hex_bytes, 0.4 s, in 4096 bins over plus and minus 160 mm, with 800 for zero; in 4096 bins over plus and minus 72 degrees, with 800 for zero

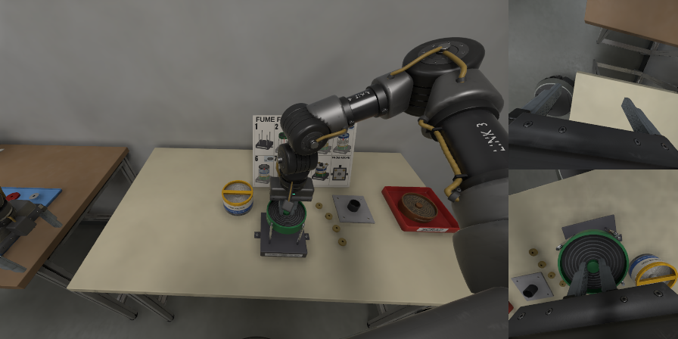R 97 510 353, 0 100 0, -100 0 3, 21. L -563 508 244, 0 100 0, 5 0 100, 110. Base. Camera 1520, 0 69 72, 100 0 0

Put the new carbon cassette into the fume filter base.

7FC802AF1800800800E4E800800800800800800000800800800
